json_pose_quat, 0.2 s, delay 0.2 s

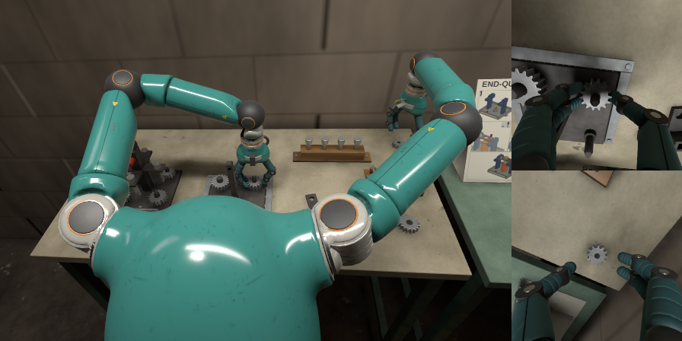R 593 -506 909, 1 1 -100, 86 51 2, 60, tips 0 -39 145, 12 38 147, -12 38 146. L 394 -40 889, 0 2 -100, 5 -100 -2, 36, tips 0 26 145, 12 -27 146, -12 -26 147. Base. Camera -260 -136 1571, 71 10 -70, 7 -100 -7
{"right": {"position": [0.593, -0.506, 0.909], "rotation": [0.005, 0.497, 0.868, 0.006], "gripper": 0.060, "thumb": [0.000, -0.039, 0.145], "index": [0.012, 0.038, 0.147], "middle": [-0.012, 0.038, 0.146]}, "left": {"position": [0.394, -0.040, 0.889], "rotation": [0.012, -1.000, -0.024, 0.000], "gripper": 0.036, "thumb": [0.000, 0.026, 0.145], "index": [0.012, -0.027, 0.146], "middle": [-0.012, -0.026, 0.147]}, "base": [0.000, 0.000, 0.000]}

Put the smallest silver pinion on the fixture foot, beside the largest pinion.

{"right": {"position": [0.593, -0.505, 0.874], "rotation": [0.007, 0.498, 0.867, 0.009], "gripper": 0.043, "thumb": [0.000, -0.026, 0.144], "index": [0.012, 0.027, 0.146], "middle": [-0.012, 0.027, 0.145]}, "left": {"position": [0.394, -0.039, 0.888], "gripper": 0.021, "thumb": [0.000, 0.003, 0.136], "index": [0.012, -0.007, 0.141], "middle": [-0.012, -0.007, 0.141]}}
